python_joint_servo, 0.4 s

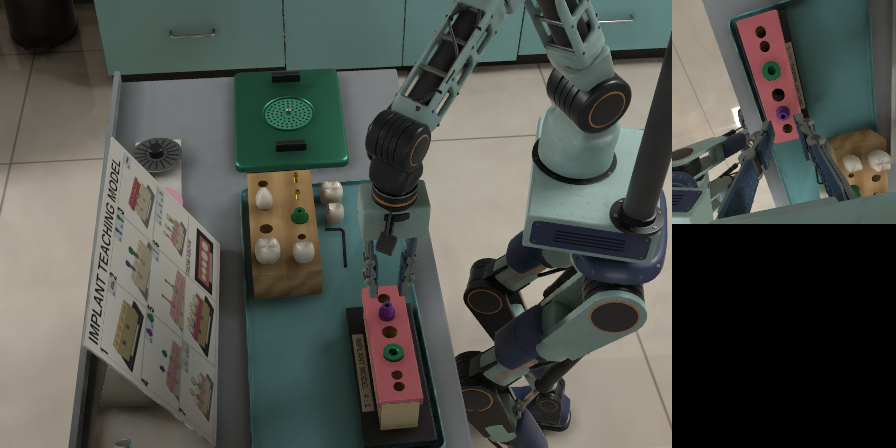R joints -38 23 25 97 -11 62 -42, 296 413 166, 1 1 -100, 95 31 1, 33. Torso joints 332. Camera 155 1427 1318, 15 -69 -71, -98 -21 0
arm.servo_j([-0.660, 0.402, 0.438, 1.686, -0.197, 1.085, -0.730])
arm.gripper.move(0.033)
torso.move(0.332)

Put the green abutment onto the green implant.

arm.servo_j([-0.546, 0.351, 0.425, 1.698, -0.165, 1.117, -0.868])
